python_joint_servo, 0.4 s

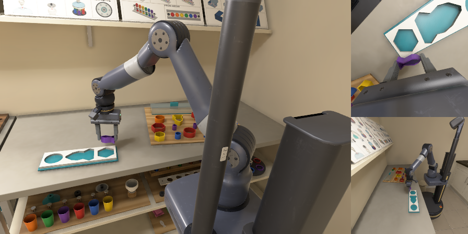R joints -38 45 76 0 59 -123, 461 318 66, 0 0 -100, 32 95 0, 57. Torso joints 514. Base. Camera -360 388 558, 82 -37 -44, -38 -92 7
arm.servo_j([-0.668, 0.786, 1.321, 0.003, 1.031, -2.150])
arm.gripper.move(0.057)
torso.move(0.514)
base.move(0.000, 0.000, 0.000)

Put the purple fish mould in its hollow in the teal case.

arm.servo_j([-0.839, 0.901, 1.121, 0.011, 1.110, -2.190])
arm.gripper.move(0.047)
